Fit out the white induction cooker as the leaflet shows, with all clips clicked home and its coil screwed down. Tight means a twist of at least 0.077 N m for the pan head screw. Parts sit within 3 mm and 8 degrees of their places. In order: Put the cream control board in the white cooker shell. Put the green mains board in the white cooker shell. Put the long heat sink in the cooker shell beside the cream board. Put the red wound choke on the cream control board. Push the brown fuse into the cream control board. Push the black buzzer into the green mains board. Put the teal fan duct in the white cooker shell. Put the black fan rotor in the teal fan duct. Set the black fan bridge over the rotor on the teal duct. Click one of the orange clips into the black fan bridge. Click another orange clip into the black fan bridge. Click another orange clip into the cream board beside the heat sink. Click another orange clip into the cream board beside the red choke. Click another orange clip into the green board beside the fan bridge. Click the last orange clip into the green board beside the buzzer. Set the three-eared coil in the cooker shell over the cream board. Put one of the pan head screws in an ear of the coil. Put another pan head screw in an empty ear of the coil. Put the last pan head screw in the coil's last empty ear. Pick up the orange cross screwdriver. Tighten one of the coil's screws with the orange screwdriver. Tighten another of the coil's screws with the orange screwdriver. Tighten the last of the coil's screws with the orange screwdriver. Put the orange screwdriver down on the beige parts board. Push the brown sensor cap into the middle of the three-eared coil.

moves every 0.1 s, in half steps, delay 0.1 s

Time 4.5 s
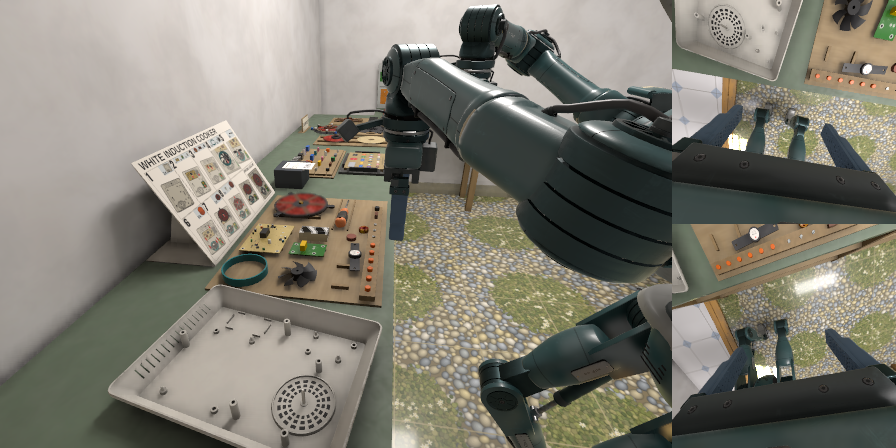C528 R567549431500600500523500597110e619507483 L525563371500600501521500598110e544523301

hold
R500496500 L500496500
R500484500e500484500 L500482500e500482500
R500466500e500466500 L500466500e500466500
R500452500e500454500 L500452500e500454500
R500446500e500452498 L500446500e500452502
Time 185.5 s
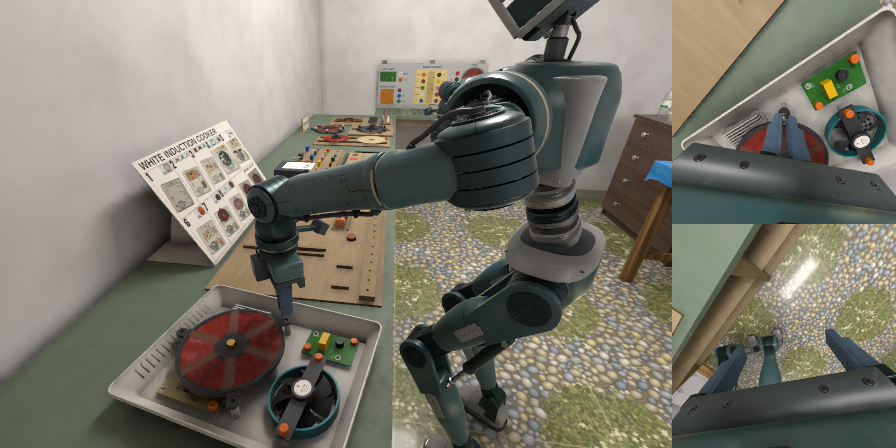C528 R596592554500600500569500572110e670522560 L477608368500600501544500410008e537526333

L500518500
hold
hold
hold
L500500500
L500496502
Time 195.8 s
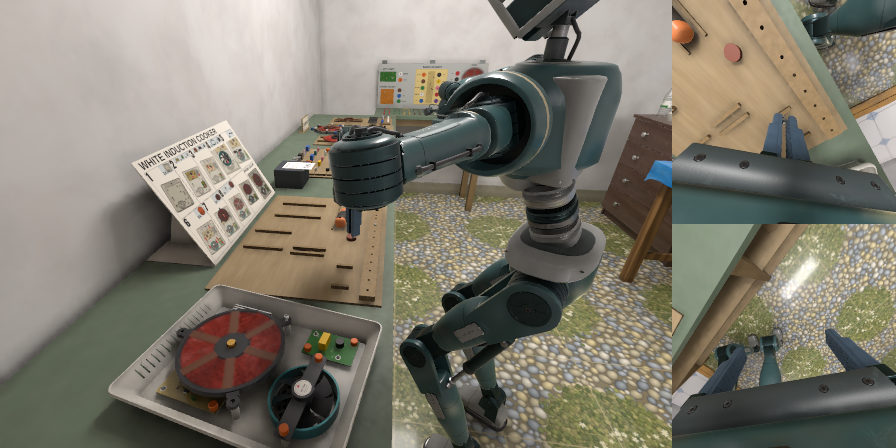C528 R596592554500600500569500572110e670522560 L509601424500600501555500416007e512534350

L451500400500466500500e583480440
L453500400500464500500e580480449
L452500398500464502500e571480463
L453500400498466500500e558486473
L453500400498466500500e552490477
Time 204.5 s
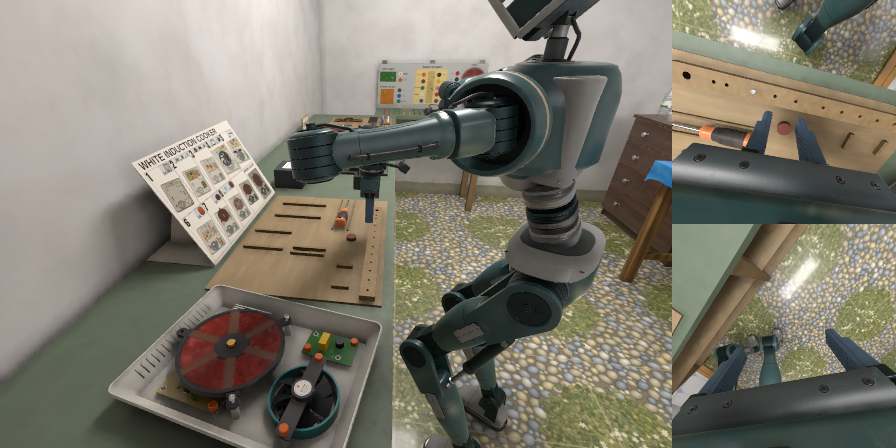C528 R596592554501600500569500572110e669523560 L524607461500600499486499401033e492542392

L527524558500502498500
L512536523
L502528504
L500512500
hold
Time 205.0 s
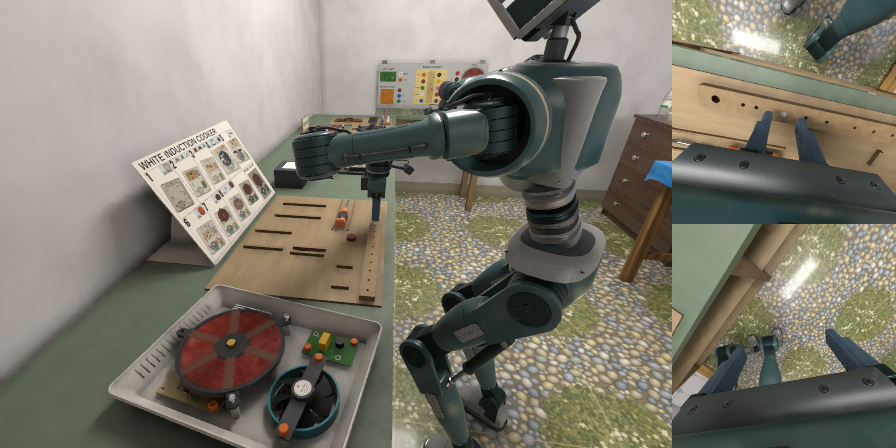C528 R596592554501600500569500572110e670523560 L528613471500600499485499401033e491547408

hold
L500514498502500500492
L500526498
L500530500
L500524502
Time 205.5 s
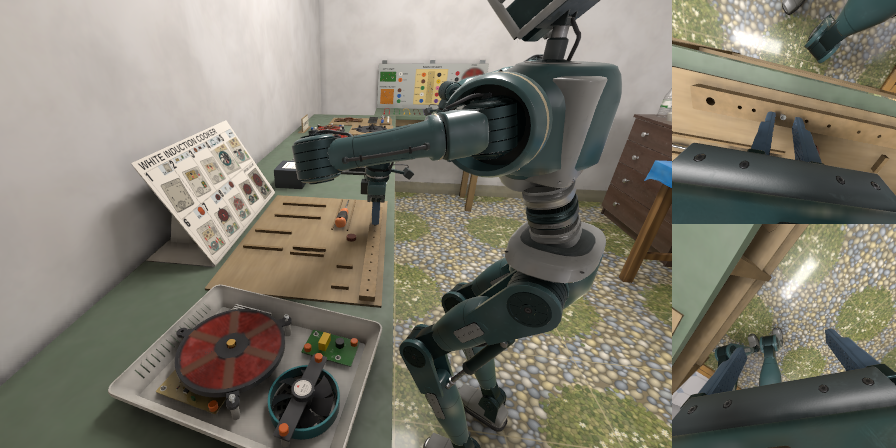C528 R596592554500600500569500572110e670523560 L528616471501600500485500401025e492548407

L500514500
hold
L500500500500502502500
L500500500500502502475
L500500500500500500500
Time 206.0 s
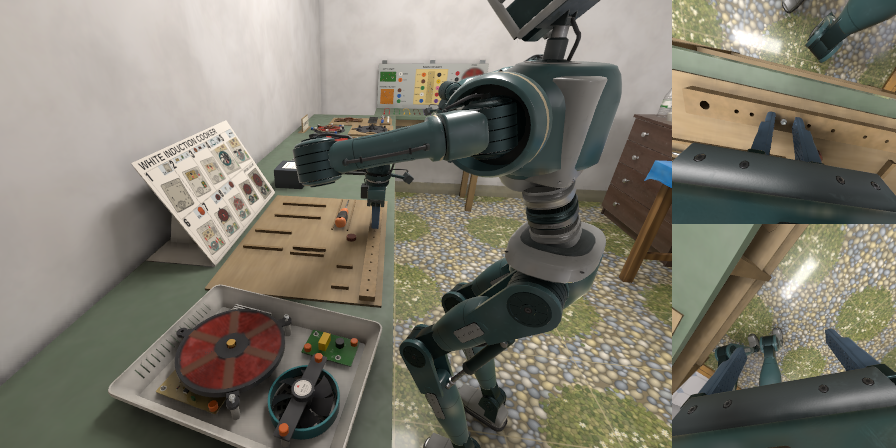C528 R596592554500600500569500572110e670523560 L528619471500600500484500401025e492550408

hold
hold
hold
hold
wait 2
L500482500
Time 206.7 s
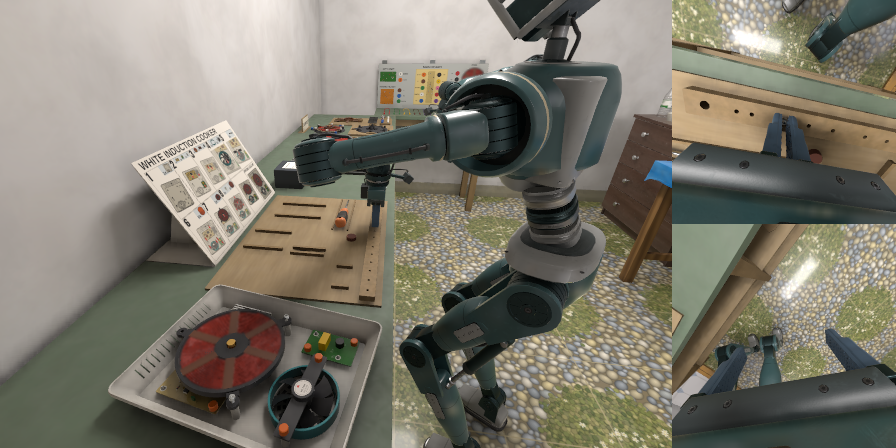C528 R596592554500600500569500572110e670523560 L528619471500600500484500401008e492550408

L500462500
L498440498e496466500
L493428493
L473434470500502500500
L451454444
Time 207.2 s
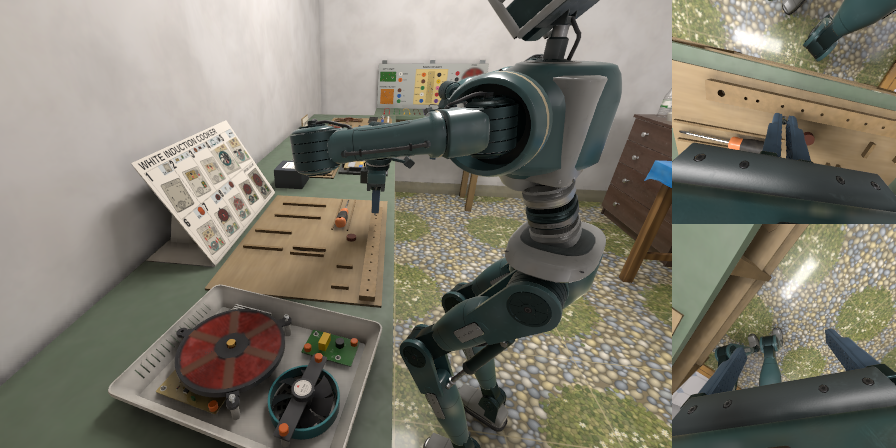C528 R596592554500600500569500572110e670522560 L527606470500600500484500401008e491544406

L435476428500504500500
L430492420
L428500418498504500500
L428500416498504500500
L426500416498504500500
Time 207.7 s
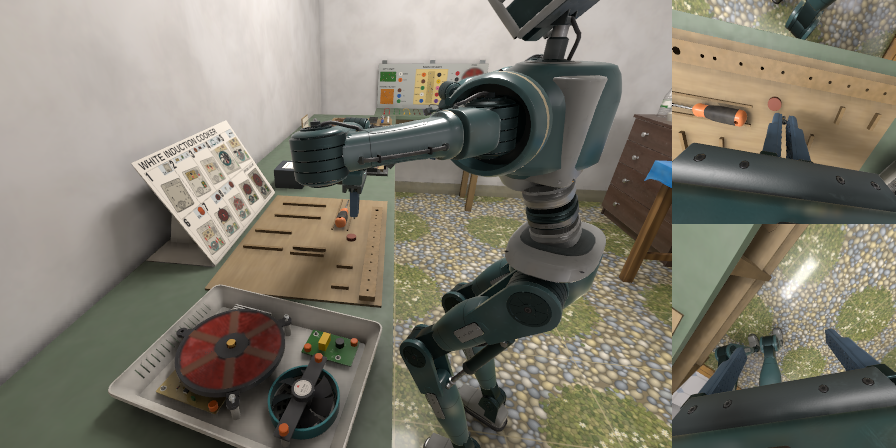C528 R596592554500600500569500572110e670523560 L510601450500600500481500402008e494539380

L428500418500504500500
L428500418500504500500
L428500418500504500500
L426502418498504500500
L426502416498504502500
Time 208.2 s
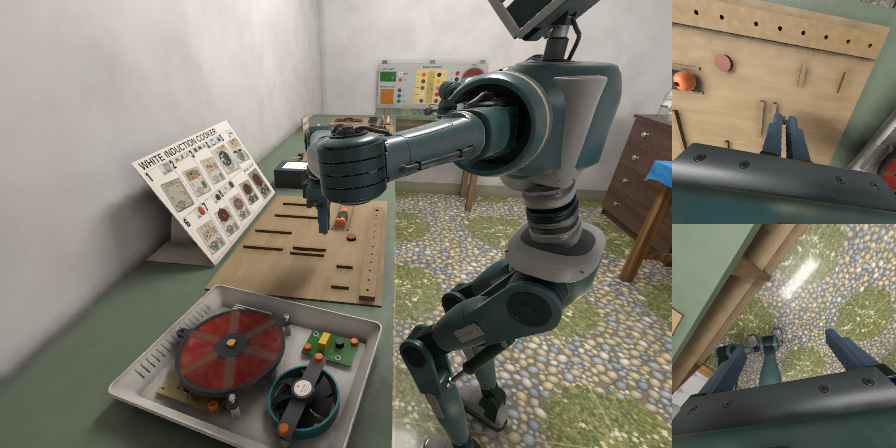C528 R596592554500600500569500572110e670523560 L491601428500600501477501403008e506536358

L428500418500504502500
L428498418500504500500
L428500420500504500500
L428500418500504500500
L428500418500504502500
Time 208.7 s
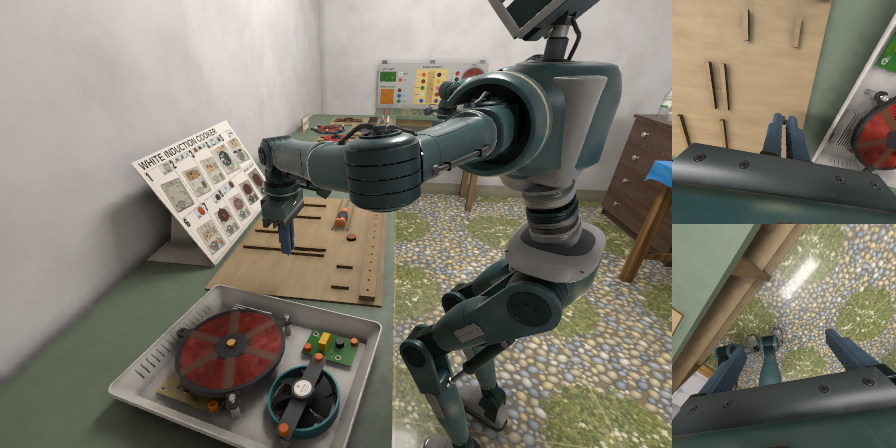C528 R596592554500600500569500572110e670523560 L472601406500600501474501403008e514534347

L428500418500504502500
L428500418498504500500
L428500420498504500500
L428500420500504500500
L428500420500504502500
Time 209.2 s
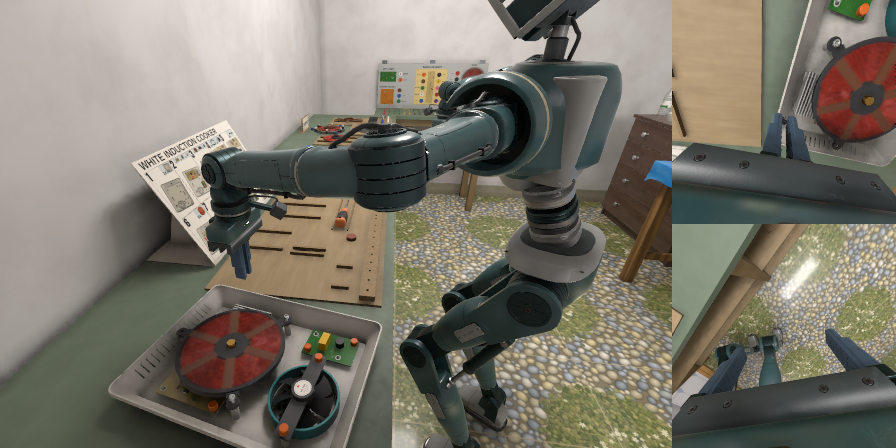C528 R596592554500600500569500572110e670523560 L453601385500600500471500404008e516533346

L426500418500504502500
L429502422500504502500
L435506428498504500500
L446512439498504500500e462508542
L466526463e473508533
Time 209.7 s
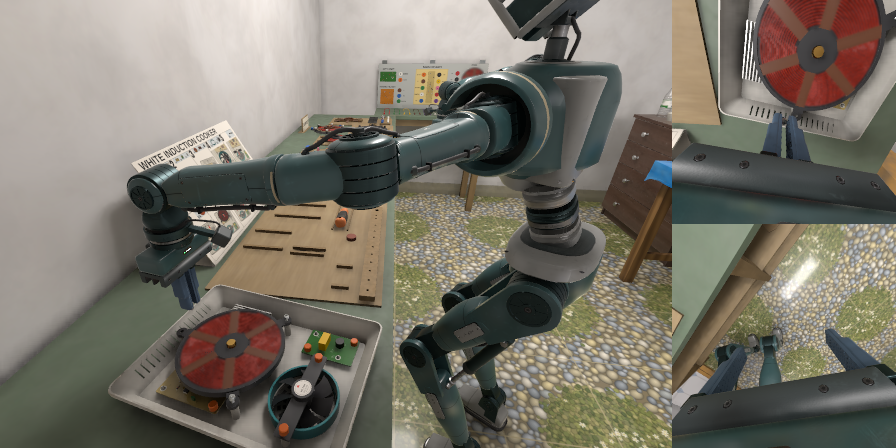C528 R596592554500600500569500572110e670523560 L434602364500600501468501405008e509536353

L485534485e486506519
L498526498
hold
L500502500
hold
hold
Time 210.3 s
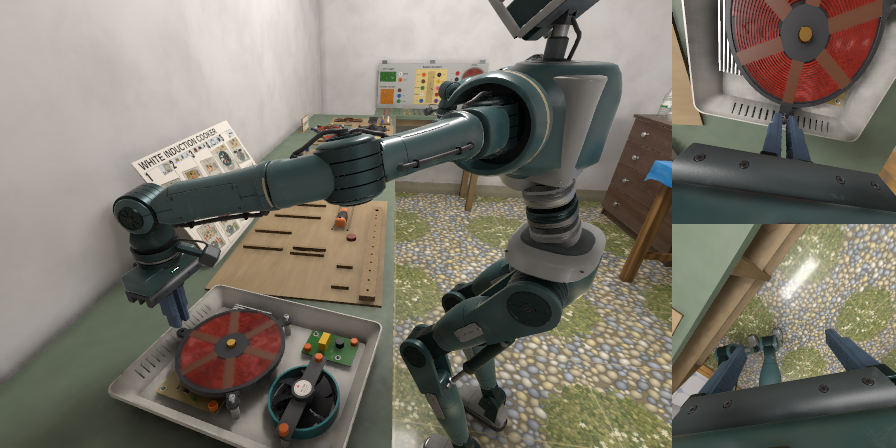C528 R596592554500600500569500572110e670522560 L432607360500600500467500406008e505537358

hold
hold
L500508502
L500518502
L500520502
L500516500
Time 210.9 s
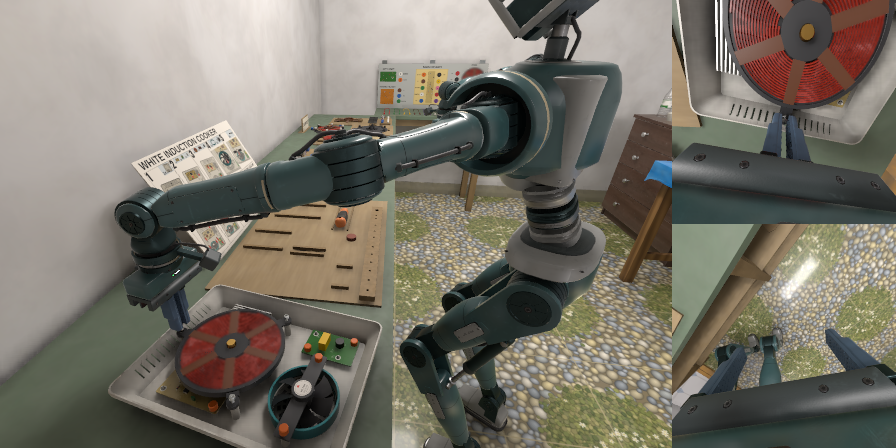C528 R596592554500600500569500572110e670522560 L432609361500600500467500406008e504538359

L500510500
hold
hold
L500502500500546500500
L500502500500592500500
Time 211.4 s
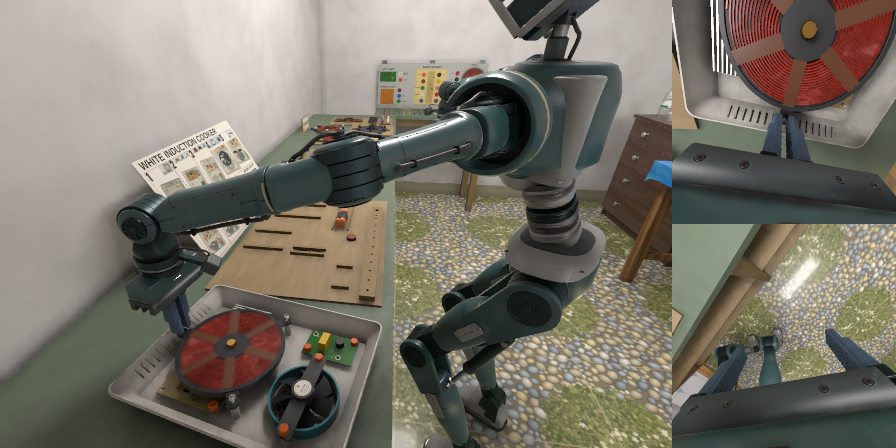C528 R596592554500600500569500572110e670522560 L431611361499600500464500407008e504538360

L500502500500612500500
L500502500500612500500
L502502500500610500500
L502502500500612500500
L502502502500612500500
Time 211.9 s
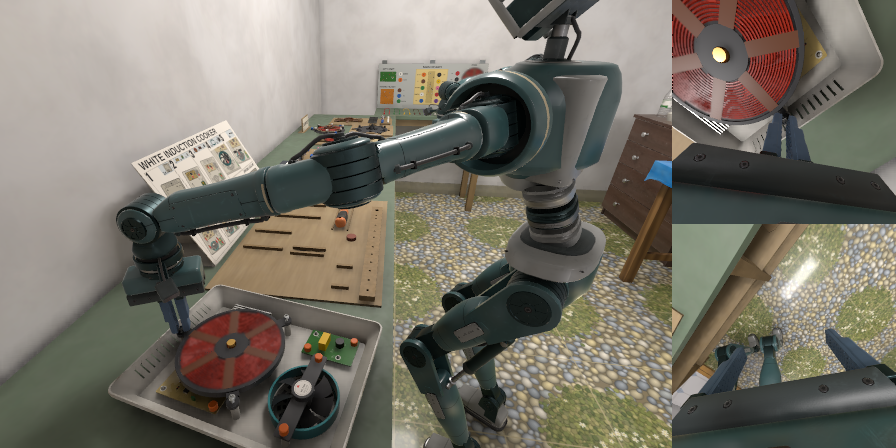C528 R596592554500600500569500572110e670522560 L431611361500600500402500480008e504539360

L502502502500604500500
L502502502500568500500
hold
hold
hold
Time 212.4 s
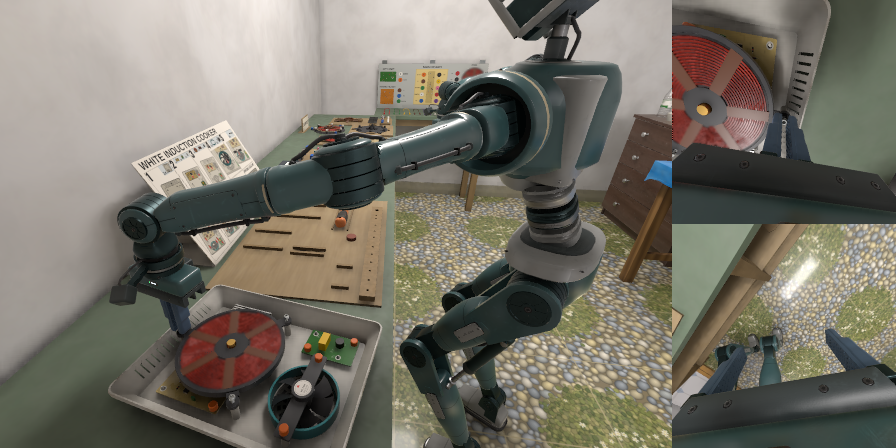C528 R596592554500600500569500572110e669522560 L431611361499600500408499539008e504539359

R481502486500506500460 L502500502500500498511
R457504470500514500460 L502498502
R434506454500520500460 L500486500
R420506443500524500460e401478511 L500468500502500500537
R414508436500528500464e386478504 L509452507500504500500
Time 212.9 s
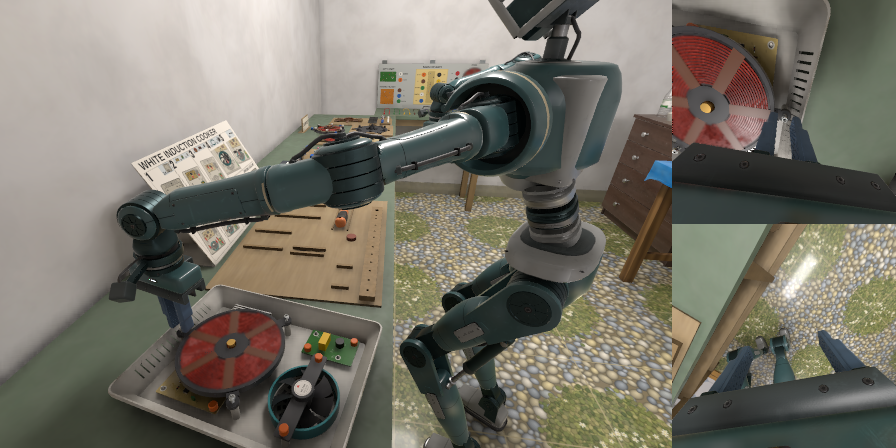C528 R586593547501600500577499564087e660521563 L432609361500600500408500540023e504539359

R410508434500528500500e383486497 L522448518500508500500
R410508434498528500500e384492488 L546460540500516500500
R408508434498528502500 L568474558500526500500
R408508434500528502500 L576482567500530500500
R410508434500528502500 L578486567500530500500e539494460
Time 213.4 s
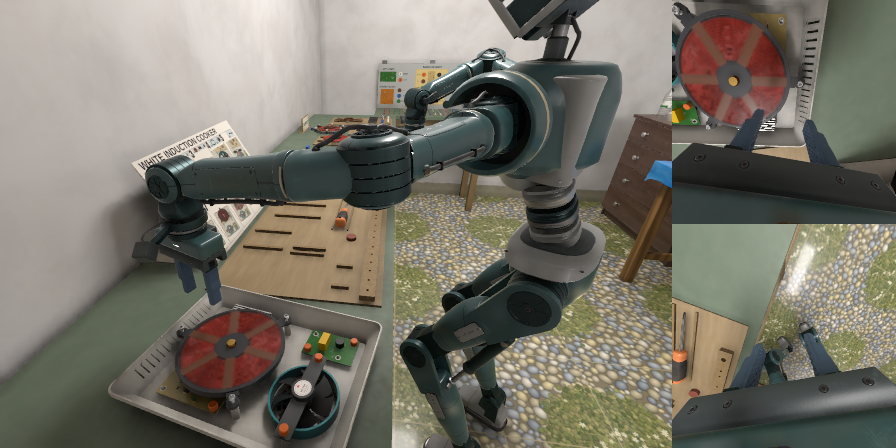C528 R562595530501600500591499542055e629517561 L443599371499600500415500553056e512534350

R410508436500528500500 L576488567502530500500e533500469
R408508436500530500500e401506449 L579486569502532498500e528502477
R408506436500530502500e409504444 L578486567500530498500
R408508434500528502500 L579486569500530498500
R410510434500528502500 L579486569502530498500
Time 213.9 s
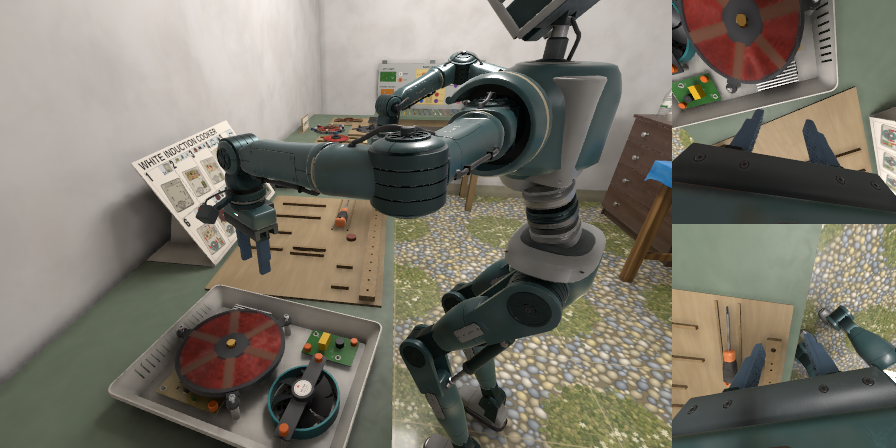C528 R537597513501600500599499517055e602519549 L463595389499600500433499574056e521533342

R408508436500528500500 L577486569502530498500
R408508436500528500500 L577486569500532498500
R408510438500528502500 L579486569500532498500
R419526445500524502500 L574486565500530498500
R436540456500520502500 L568488560502526500500
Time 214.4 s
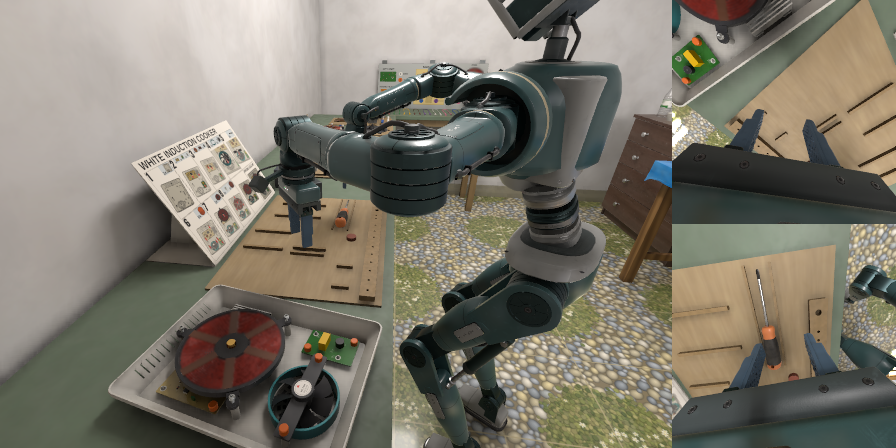C528 R513600495501600500600499491055e580526528 L484591407499600500456500590056e521533342

R462550475 L555490549502522500500
R486548495500504502500 L539492535500516498500
R498530504 L520496518
hold
R500502502
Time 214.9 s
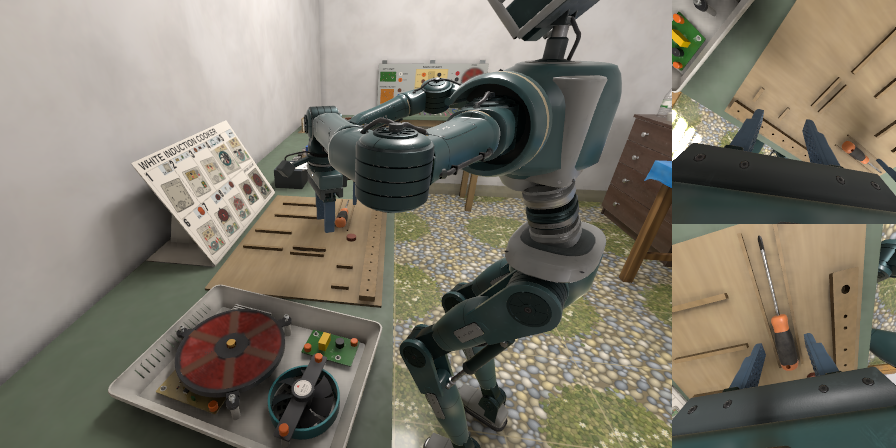C528 R506610491501600500599499484055e574535516 L494589416500600500470500595056e517533345

hold
hold
L500500500
R500510502500500500487
R499528506
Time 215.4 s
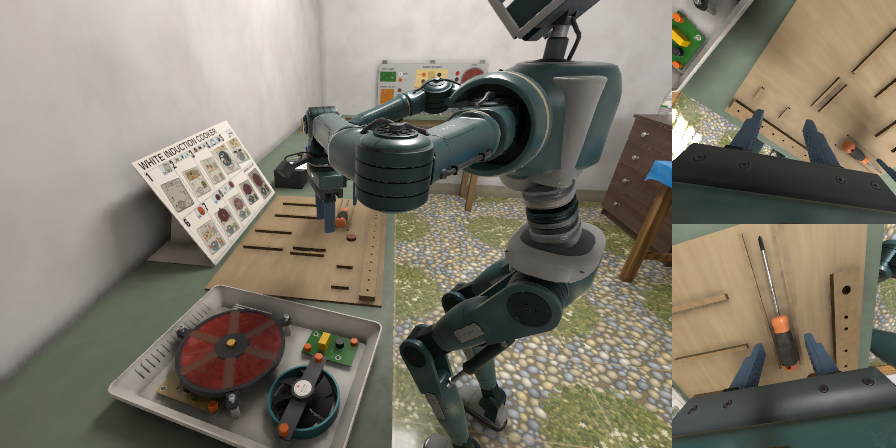C528 R506610491500600500599500484055e574535516 L494589416500600500470500595056e517533345

R499540508502502500500
R498538504
R500532502
R500528500
R500522500
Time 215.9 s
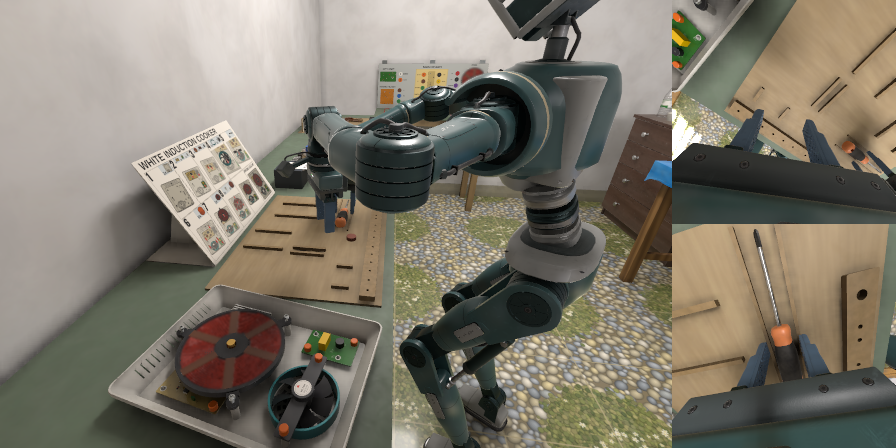C528 R506619492500600501599500483042e574540514 L494589416500600500470500595056e517533345

hold
R500502500
R500500500500500500474
hold
hold
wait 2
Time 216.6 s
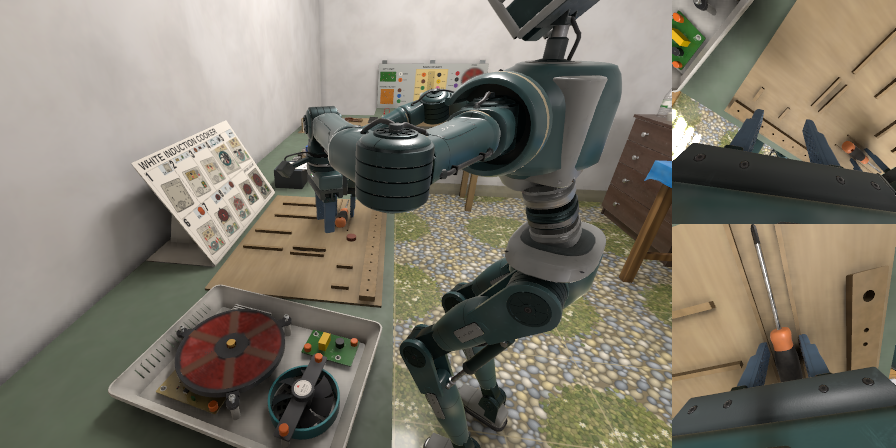C528 R506621492500600501599500483042e574542513 L494589416500600500470500595056e517533345

hold
hold
hold
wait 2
R500484500
R500468500
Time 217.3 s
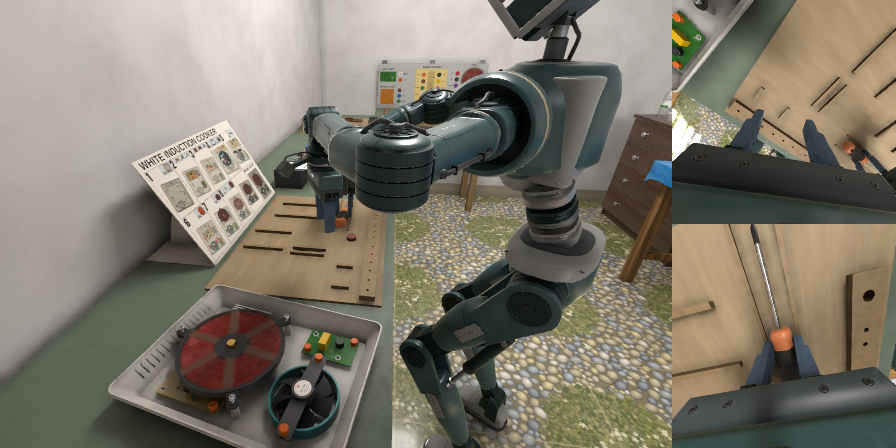C528 R506621492501600501599500483029e574542513 L494589416500600500470500595056e517533345

R500452500
R500440502
R507426505496500502500
R515420511492504503500
R526432518482510506500e534450565
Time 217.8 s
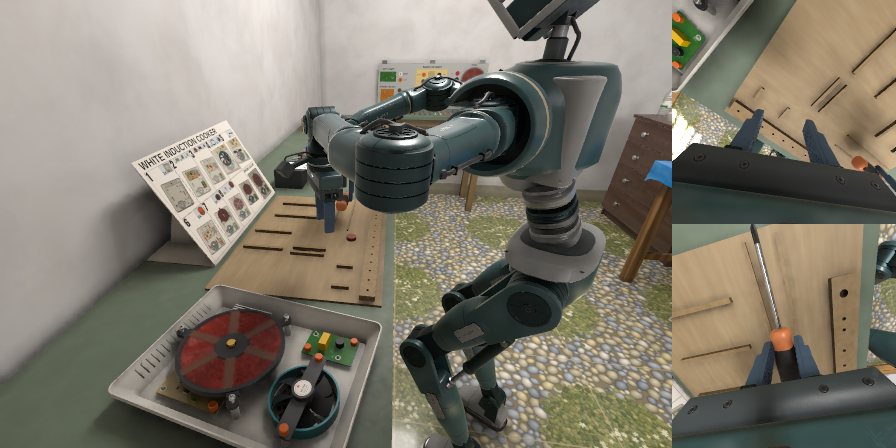C528 R507606493499600499599501483029e575534518 L494589416500600500470500595056e517533345

R534452521475514508500e552466584 L502498504502502500500
R540464524469516511500 L508492523506506499500
R545466526469516513500 L516484547512514499500
R545466528469518513500 L526476570518522498500
R545468528469518511500 L534468587522526498500
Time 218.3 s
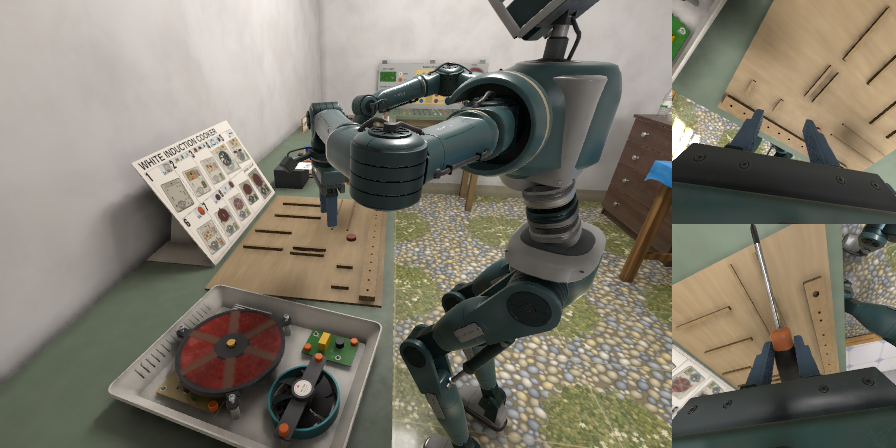C528 R517594499488597477595505469029e589526539 L496587423501600506476494597056e515533347

R543468528467516511500 L537464599524528496500
R543468528467516511500 L537464601526530496500
R543466530469516511500e549512534 L539464601526530496500e460496550
R543466530469516513500e591518546 L539462599526530496500
R543466530471518513500 L537462597526530498500
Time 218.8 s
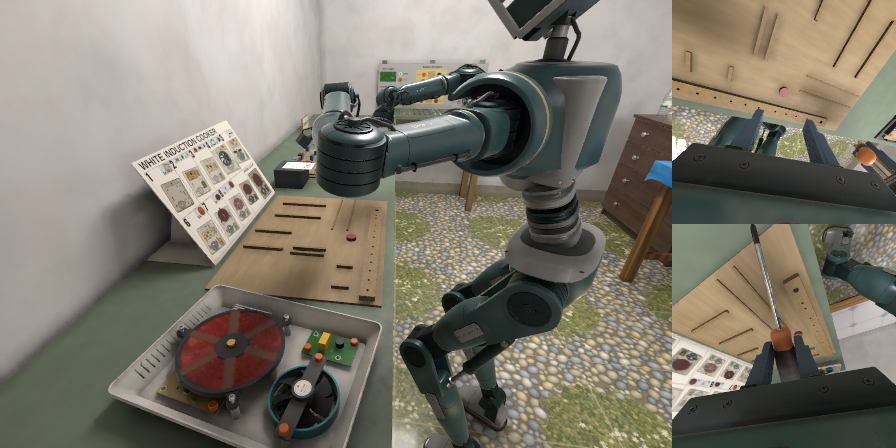C528 R528585506473584454589503454029e611529556 L507577448508596527502473596056e505533358

R541468530471516513500 L541462599526530496500
R530474521477512508500 L541462599526530496500
R522484516484508505500 L539464597526530496500
R511490509492504503500 L541462599528530495500
L541462597528528495500
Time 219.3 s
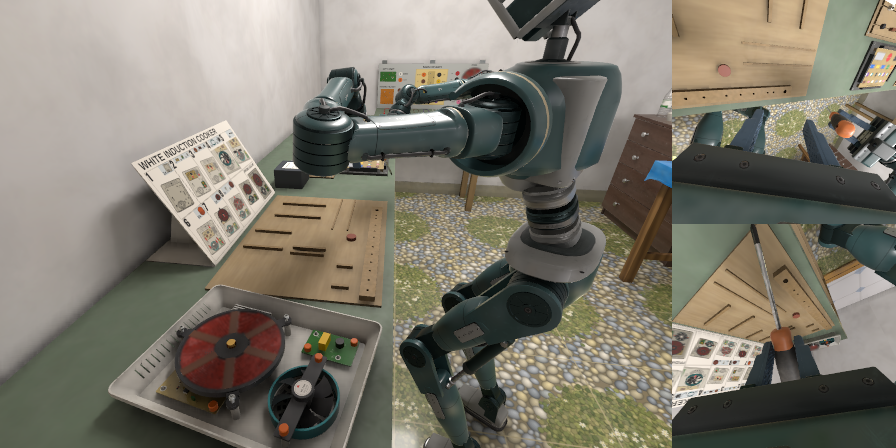C528 R536578512459570442582501443029e631535563 L517567475522587544526452584056e495532376

L541462595526528496500e481498574
L536464589524528498500e485496576
R500500500 L530470570520522498500
L522480548514516497500
L510490525508508497500
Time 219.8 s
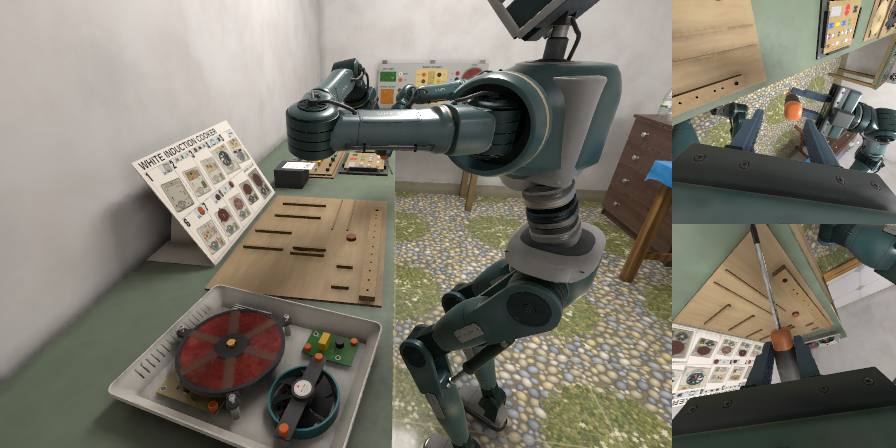C528 R537578512459570442582500443029e631535563 L526558496535576554542436564056e491532395

L503496510
hold
hold
L507514507500500502490
L512526517
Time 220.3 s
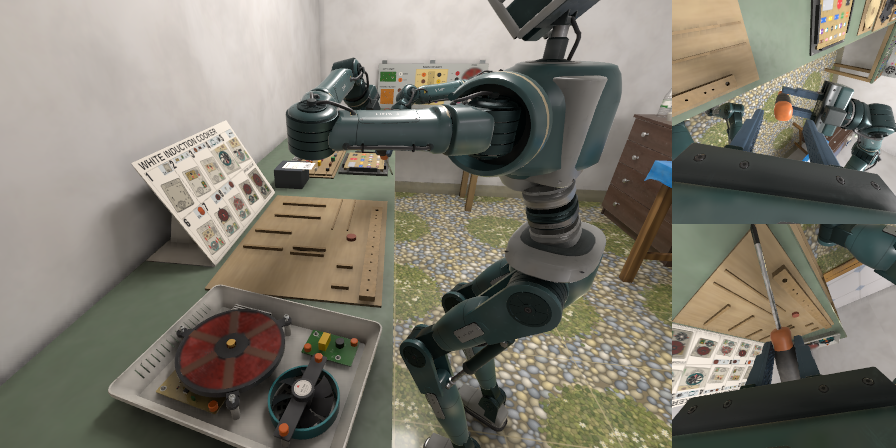C528 R537578512459570442582500443029e631535563 L527558499537575555543434562055e490533398

L516534525
L518536526500498500500
L520540526
L518536526
L516532523
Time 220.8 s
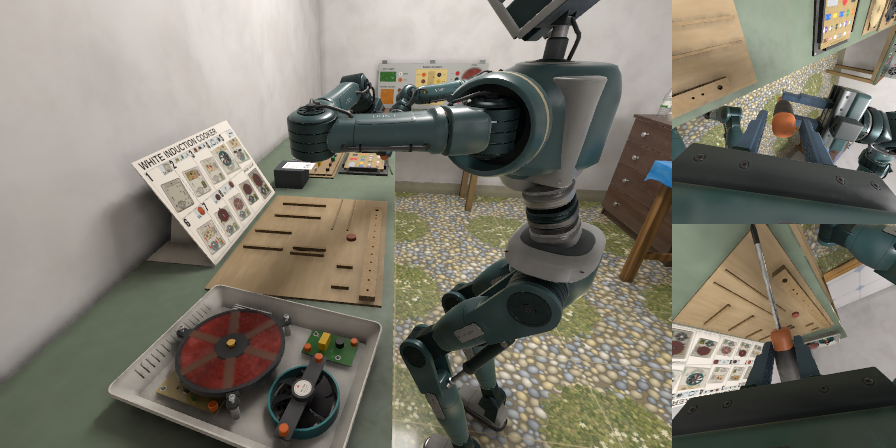C528 R537578512459570442582500443029e631535563 L532567505536575555543434562046e490536404

L512526517
L507514509
L502506504
hold
L500500500500500500470
